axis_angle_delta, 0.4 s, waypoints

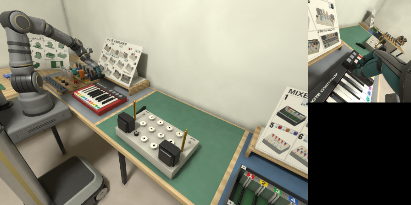R 441 -4 165, 21 -1 -98, 3 -100 2, 5, tips 13 33 105, 18 50 105, 3 50 107. Base. Camera -95 -899 610, 66 50 -56, 63 -78 5

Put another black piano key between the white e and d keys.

position: -3.3 5.6 -6.8; rotation: -0.85 0.46 -0.26 1.9; gripper: 0.0; thumb: 0.1 2.2 -1.0; index: 0.0 -1.2 -0.4; middle: 0.1 -0.8 -0.3
base: 0.0 0.0 0.0
